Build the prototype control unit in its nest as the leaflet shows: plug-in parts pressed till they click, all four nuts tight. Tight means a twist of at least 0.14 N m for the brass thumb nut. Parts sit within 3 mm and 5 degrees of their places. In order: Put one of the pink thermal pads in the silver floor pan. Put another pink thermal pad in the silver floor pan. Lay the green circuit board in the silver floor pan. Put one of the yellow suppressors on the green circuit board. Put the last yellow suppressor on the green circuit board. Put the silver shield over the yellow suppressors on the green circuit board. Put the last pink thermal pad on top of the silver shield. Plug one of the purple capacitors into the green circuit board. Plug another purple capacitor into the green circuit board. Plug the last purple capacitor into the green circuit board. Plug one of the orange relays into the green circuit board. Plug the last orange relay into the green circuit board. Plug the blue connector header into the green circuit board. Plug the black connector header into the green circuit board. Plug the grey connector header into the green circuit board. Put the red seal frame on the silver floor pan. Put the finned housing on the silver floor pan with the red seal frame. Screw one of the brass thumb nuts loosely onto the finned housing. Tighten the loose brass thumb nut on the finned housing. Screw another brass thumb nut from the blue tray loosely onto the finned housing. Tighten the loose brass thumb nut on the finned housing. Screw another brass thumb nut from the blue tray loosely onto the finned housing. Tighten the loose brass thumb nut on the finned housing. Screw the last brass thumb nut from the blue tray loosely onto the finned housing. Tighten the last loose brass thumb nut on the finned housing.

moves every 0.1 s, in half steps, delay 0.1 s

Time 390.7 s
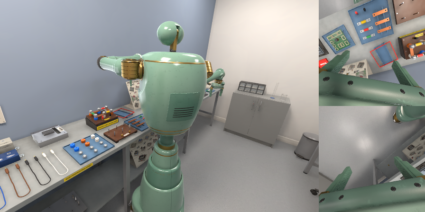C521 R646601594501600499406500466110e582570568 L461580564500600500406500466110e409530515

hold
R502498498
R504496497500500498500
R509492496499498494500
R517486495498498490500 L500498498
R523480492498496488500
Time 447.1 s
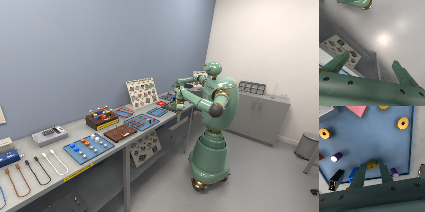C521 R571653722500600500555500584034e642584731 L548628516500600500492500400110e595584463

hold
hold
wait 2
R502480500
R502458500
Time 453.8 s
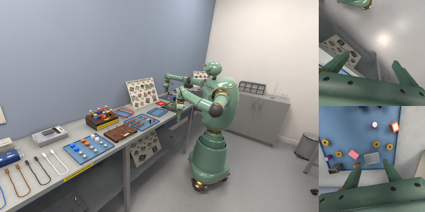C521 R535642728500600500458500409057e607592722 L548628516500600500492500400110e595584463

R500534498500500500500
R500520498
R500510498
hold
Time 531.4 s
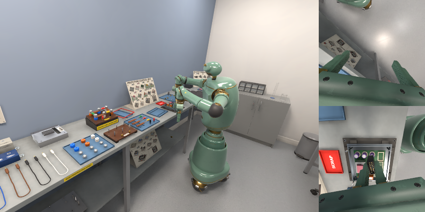C521 R560630642500600503586501450015e583588705 L548628516500600500492500400110e595584463

R500530457498520500500
R499534482
R499530494498504500500
R502520500
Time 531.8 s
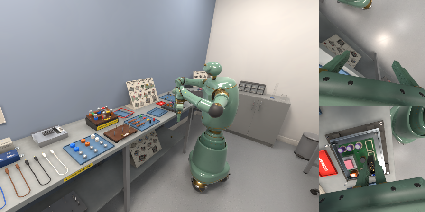C521 R559636634501600502579501439015e580592701 L548628516500600500492500400110e595584463

R502510500
R500504500
hold
hold
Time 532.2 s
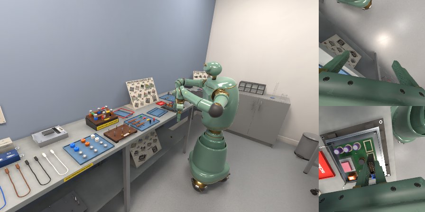C521 R559638634501600502579501438015e580593701 L548628516500600500492500400110e595584463

hold
R502502500
R502506502
R500512502
R500516500
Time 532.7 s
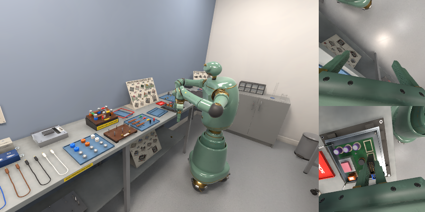C521 R559639634500600502579501438015e581594701 L548628516500600500492500400110e595584463

R500518500
R500518500
R502516500
R502514500
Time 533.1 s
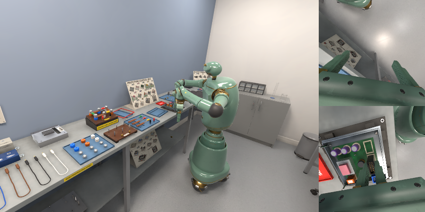C521 R559643634501600502579501438015e581597701 L548628516500600500492500400110e595584463

R502510500
hold
R502506500
R502502502
R502498502
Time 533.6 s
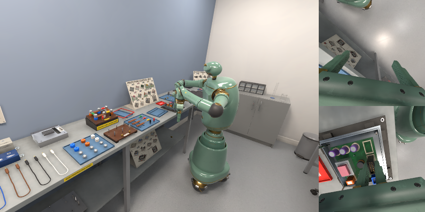C521 R559643634500600501579501438015e581597701 L548628516500600500492500400110e595584463

R502494500
hold
R502496500500500500500
hold
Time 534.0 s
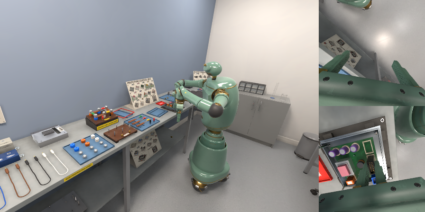C521 R559643634501600502579500438015e581596701 L548628516500600500492500400110e595584463

hold
hold
hold
R502500500500500500515
R502500500500500500506
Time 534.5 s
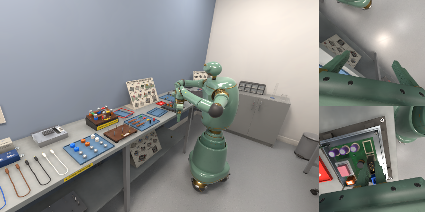C521 R559643634501600501579500438029e581596701 L548628516500600500492500400110e595584463

R500498500
R500488500
R500476502
R501464506
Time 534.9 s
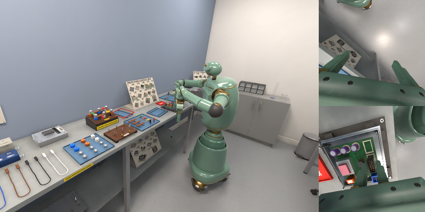C521 R559641634501600502579500438021e581594701 L548628516500600500492500400110e595584463

R501458514500498500505e503476508
R499468539
R494484568500498500500
R489496597500496500500
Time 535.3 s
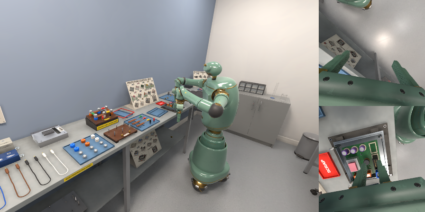C521 R559634642501600501579500439026e586591707 L548628516500600500492500400110e595584463

R487500620500496500500
R487500630500496500500
R486500633500494500500
R486500633
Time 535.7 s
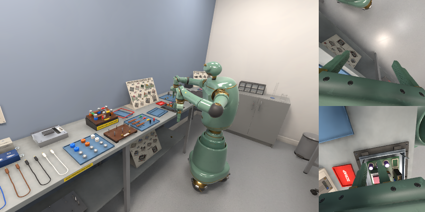C521 R556634669501600500582500442026e604592721 L548628516500600500492500400110e595584463

R486500633502496500500
R486500633502494502500
R487500630500494502500
R487498630500496502500
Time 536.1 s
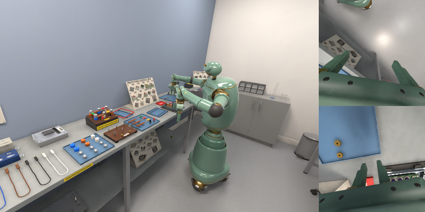C521 R553634698500600500584500446026e618591727 L548628516500600500492500400110e595584463

R486498633500496502500
R484500633502494500500
R485500631502494500500
R485500631502496502500
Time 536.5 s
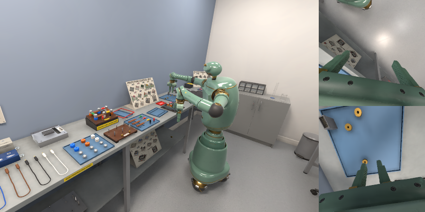C521 R550634726501600499586499449026e621591728 L548628516500600500492500400110e595584463

R485500631502496502500
R484502623502496502500
R485504606502496502500
R491518573
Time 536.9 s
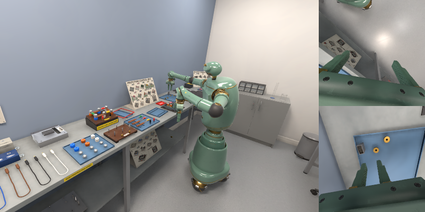C521 R548635752500600499588499452026e613592725 L548628516500600500492500400110e595584463

R495528542502498502500
R497532519
R497528505
R498518500
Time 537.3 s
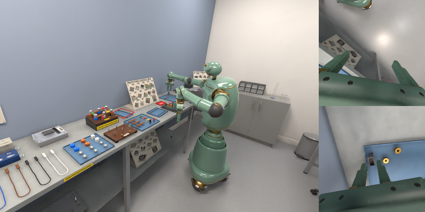C521 R547641758500600499588500452026e610594724 L548628516500600500492500400110e595584463

R498510500
hold
R500500498
hold
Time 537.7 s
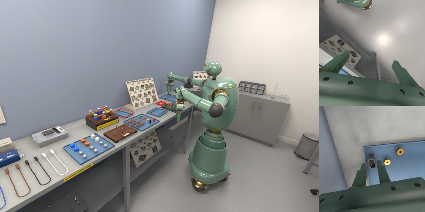C521 R547642758500600500588500452026e610595723 L548628516500600500492500400110e595584463

hold
R502508500
R502518500
R502522500
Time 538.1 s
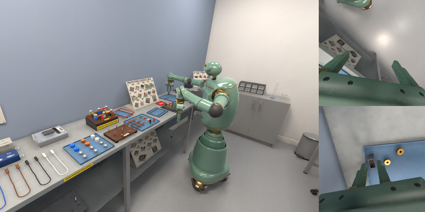C521 R547644758500600500588500452026e610595724 L548628516500600500492500400110e595584463

R502522500500502500500
R502516500
R500508500
R500502500
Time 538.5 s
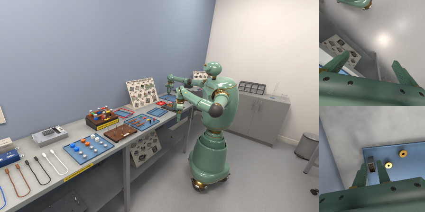C521 R547648758500600500588500452026e610597723 L548628516500600500492500400110e595584463

hold
hold
R502498500500500500474
hold
hold
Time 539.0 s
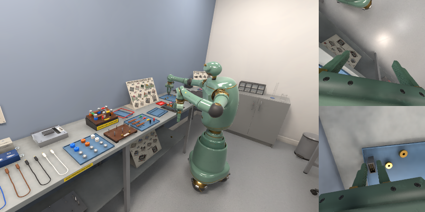C521 R547648758500600500588500452015e611597723 L548628516500600500492500400110e595584463

hold
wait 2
R500480500
R502456500
R506426497
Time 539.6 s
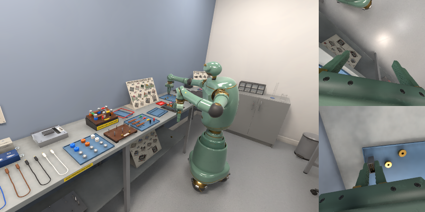C521 R547644758500600500588500452015e611595724 L548628516500600500492500400110e595584463

R513408494
R538420483500498500500
R563448468500496500500
R593476454
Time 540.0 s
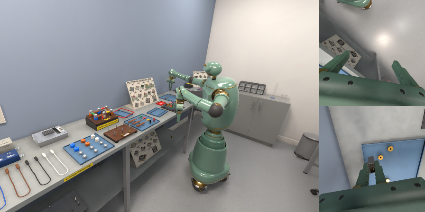C521 R554628754499600501588502453015e620590728 L548628516500600500492500400110e595584463

R610494445498496498500
R614500443
R606502444495496497500
R578500457496496499500
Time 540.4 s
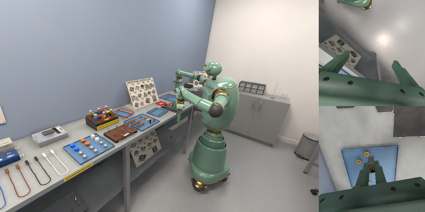C521 R577627742499600502589501455015e648580730 L548628516500600500492500400110e595584463

R548500473
R522502488498498498500
hold
R502500500
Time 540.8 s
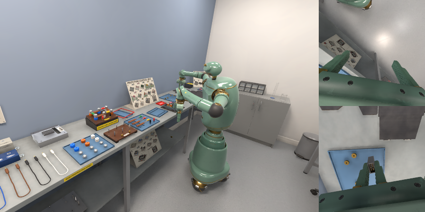C521 R583627739500600500590500456015e654576729 L548628516500600500492500400110e595584463

hold
hold
B502503499
B506510497
B511518494
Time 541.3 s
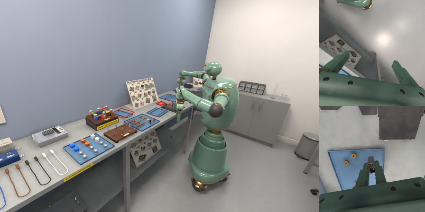C521 R583628739500600500590500456015e654576727 L547628516500600500492500400110e593584461

B515524491
B518530489
B521535487
B525539486
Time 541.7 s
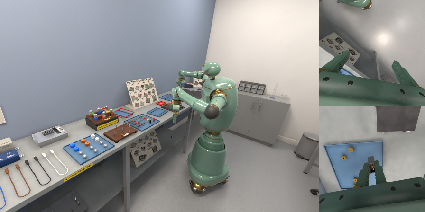C521 R579628730500600500589500454015e650576716 L537628508500600500489500401110e581584452

B527543485
B528545484
B528546483
B528545484
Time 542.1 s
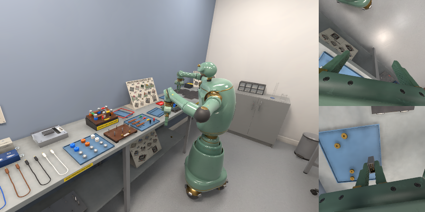C521 R572627716500600500586500450015e642576698 L520628496500600500484500401110e560584438

B527543485
B526541485
B523537486
B520532488
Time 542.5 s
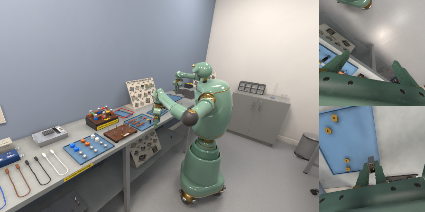C521 R565627703500600500584500446015e634576683 L503628486500600500480500402110e542584426

B516527491
B512520493
B507512496
B503506498
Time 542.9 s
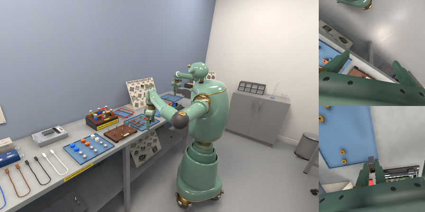C521 R561627695500600501582500443015e630576675 L493628480500600500477500403110e532584420

B503507498
B507515495
B511526491
B515537488
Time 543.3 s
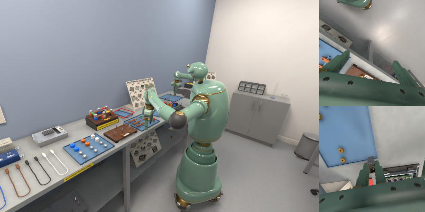C521 R560628692500600500582500443015e628576669 L490628478500600500476500403110e526584416

B519546485
B523552482
B525557481
B526560480
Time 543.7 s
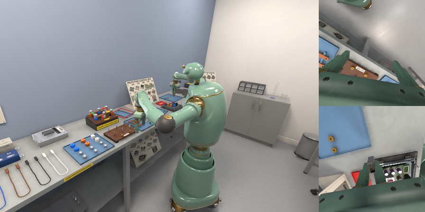C521 R554627677500600500579500439015e621576649 L474628466500600500472500404110e506584401

B525560480
B524557481
B523553482
B520545485
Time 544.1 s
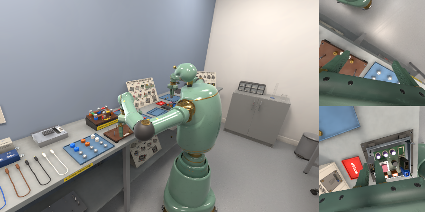C521 R546627658500600500575500434015e611576627 L453628452500600500466500406110e482584387

B516537488
B511528491
B506517495
hold
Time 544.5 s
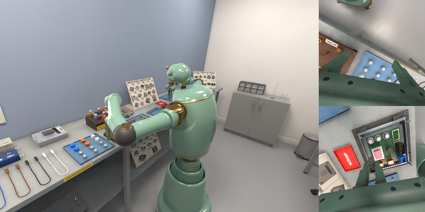C521 R540627647500600501573500432015e606576617 L441628445500600500463500407110e470584380

hold
hold
hold
hold
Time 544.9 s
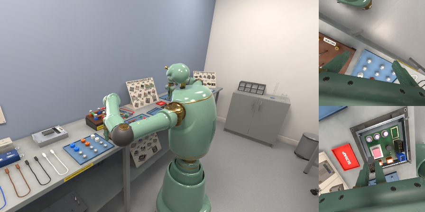C521 R540628647500600500573500432015e606576616 L441628445500600500463500407110e470584380

hold
hold
R516500497500498500500
R533502494500496500500
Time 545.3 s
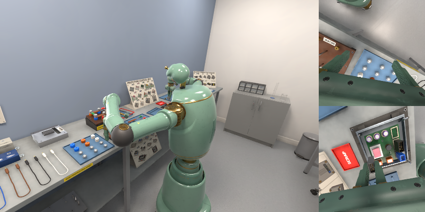C521 R540628647500600500573500432015e607576616 L441628445500600500463500407110e470584380

R561504489500494500500
R587506486500492500500
R593510485500490500500e571480444
R583514485498490500500e558492451
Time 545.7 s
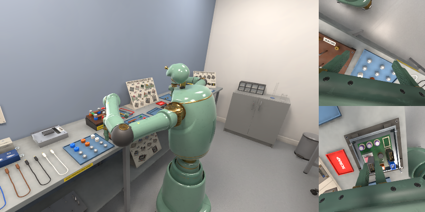C521 R555629645500600501576501436015e619571607 L441628445500600500463500407110e470584380

R557524490498494500500e539500467
R534532496e521506482
R514532499
R502526500
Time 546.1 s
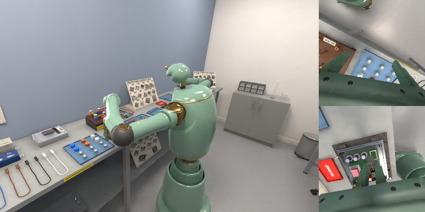C521 R566635643499600500579500439015e625571602 L441628445500600500463500407110e470584380

R500516500
R500506500
hold
R500500500
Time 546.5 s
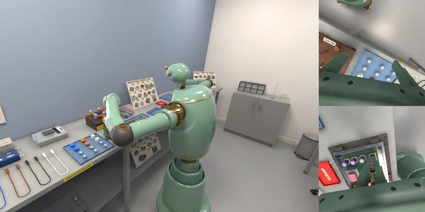C521 R566638643500600500579500439015e625572602 L441628445500600500463500407110e470584380

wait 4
R500500498
hold
hold
hold
R502502498
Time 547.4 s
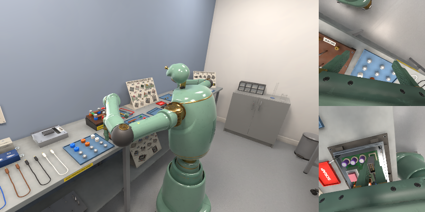C521 R566638643500600500579500439015e625572602 L441628445500600500463500407110e470584380

R504504497
R504510497500500498500
R504516497
R502518500
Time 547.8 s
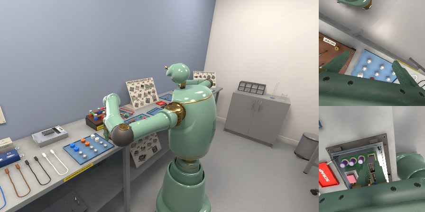C521 R566640642500600500579499439015e624572602 L441628445500600500463500407110e470584380

R502518500
R502516500
R500512500
R500510500
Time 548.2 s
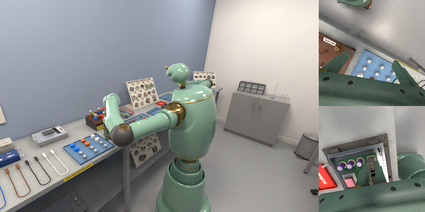C521 R566643642500600500579500438015e624573603 L441628444500600500463500407110e470584380

hold
R500508500
R500504500
R500500500
R500496500
hold
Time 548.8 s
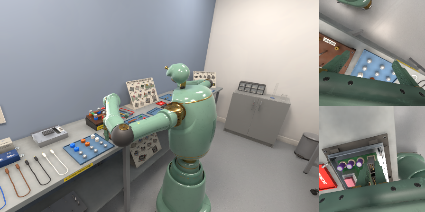C521 R566642642500600500579500439015e624572603 L441628445500600500463500407110e470584380

hold
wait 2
R502500500500500500514
R502502500500500500506
hold
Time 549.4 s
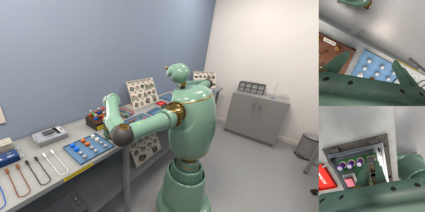C521 R566642642501600500579499439028e624572603 L441628445500600500463500407110e470584380

hold
R500496500
R500488500
R500478498
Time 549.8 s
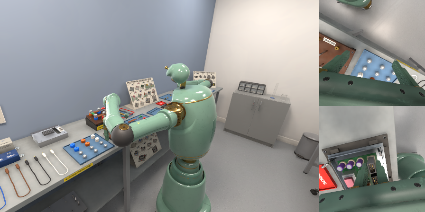C521 R566642642501600500579499439021e624572602 L441628445500600500463500407110e470584380

R497466496e505498495
R491460494500500500494
R468470481
R443486466500498500500
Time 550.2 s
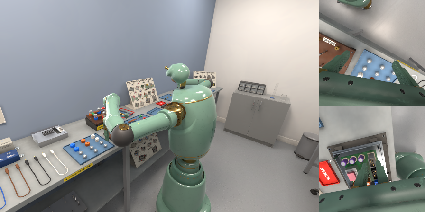C521 R565635641500600500579500438015e624571603 L441628445500600500463500407110e470584380

R416496450500496500500
R397498439500494500500
R389500435e431528555
R389500435498496502500e419540556
